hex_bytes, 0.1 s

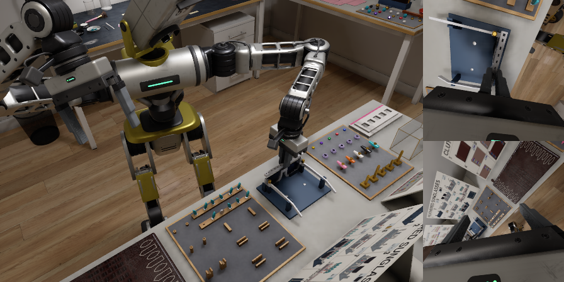R -217 366 459, 31 90 -32, -94 34 6, 110. L 192 711 690, -1 100 0, -57 0 82, 9. Base. Camera 799, -3 66 75, 100 5 0

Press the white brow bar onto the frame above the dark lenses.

8008008008008008000007FF800808800800800FED800800800
